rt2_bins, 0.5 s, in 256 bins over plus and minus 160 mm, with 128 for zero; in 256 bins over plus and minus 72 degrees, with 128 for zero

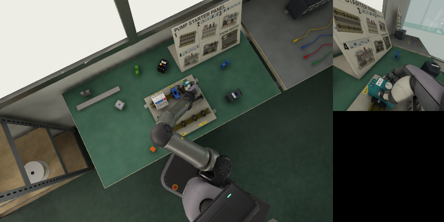R 337 -500 80, 48 -32 -81, -60 -80 -3, 20, tips 11 21 105, 18 53 106, 0 54 106, -8 37 47. Base. Camera 297 -139 1204, 7 -15 -99, -89 -45 0

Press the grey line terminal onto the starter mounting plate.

0 123 125 145 128 128 127 57 129 110 128 129 149 128 129 149 128 128 128 131 128 128 128
